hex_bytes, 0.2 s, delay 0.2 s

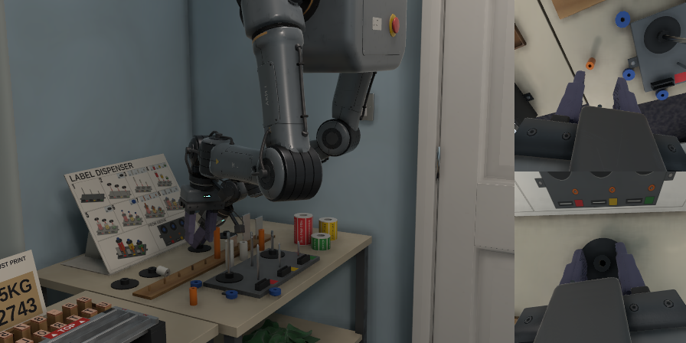R -189 541 1804, -56 80 22, 37 0 93, 40. L -144 408 1395, -12 99 8, 88 7 48, 40. Base. Camera 1347, 0 18 98, 100 2 0

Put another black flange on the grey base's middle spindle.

800800800800800800FF1800800800800800800917800800800
